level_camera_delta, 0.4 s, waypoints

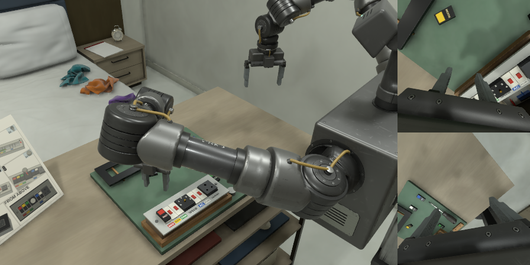R 231 597 1135, 0 100 0, 99 0 12, 110. L -127 758 781, 0 100 0, 96 0 -29, 52. Base. Camera 848, 0 59 81, 100 0 0

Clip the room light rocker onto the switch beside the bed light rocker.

R500500500 L474520599500441500500 B500500500
